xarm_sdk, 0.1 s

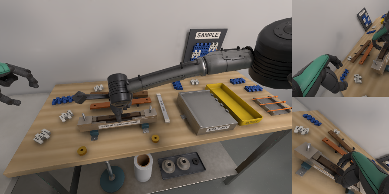R 519 4 912, -1 0 -100, 100 0 -1, 30, tips 15 26 124, 24 70 126, 6 70 125, -10 40 66, -22 40 59. L 533 272 1048, 30 -18 -94, -81 47 -35, 50, tips 15 -14 124, 24 -79 125, 6 -80 126, -10 -40 66, -21 -39 59. Base. Head -12 31. Camera 147 -18 1300, 76 -17 -63, -20 -98 3
right.set_servo_cartesian([519.1, 3.8, 912.3, -179.6, -0.2, 89.8])
right.set_gripper_position(263)
right.move_thumb(15.2, 25.6, 124.0)
right.move_index(23.5, 70.4, 125.8)
right.move_middle(6.3, 70.2, 125.5)
right.move_ring(-9.7, 40.3, 66.4)
right.move_little(-21.6, 39.5, 59.1)
left.set_servo_cartesian([532.9, 271.5, 1047.5, -159.5, 0.0, -120.1])
left.set_gripper_position(443)
left.move_thumb(14.7, -14.4, 124.2)
left.move_index(23.7, -79.1, 125.5)
left.move_middle(6.4, -79.8, 125.5)
left.move_ring(-9.6, -40.2, 65.6)
left.move_little(-21.1, -39.2, 59.4)
base.move(0.0, 0.0, 0.0)
head.move(-11.6, 31.4)

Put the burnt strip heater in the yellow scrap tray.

right.set_servo_cartesian([518.0, 3.0, 913.9, -179.6, -0.1, 89.8])
right.set_gripper_position(306)
right.move_thumb(15.3, 21.5, 124.8)
right.move_index(23.6, 70.6, 125.8)
right.move_middle(6.3, 70.2, 125.7)
right.move_ring(-9.7, 40.3, 66.6)
right.move_little(-21.5, 39.3, 59.1)
left.set_servo_cartesian([533.0, 271.4, 1047.6, -159.5, 0.0, -120.1])
left.set_gripper_position(442)
left.move_thumb(14.8, -14.5, 124.2)
left.move_index(23.7, -79.3, 125.5)
left.move_middle(6.3, -79.8, 125.5)
left.move_ring(-9.7, -40.3, 65.2)
left.move_little(-20.9, -39.3, 59.4)
base.move(0.2, 0.2, 0.0)
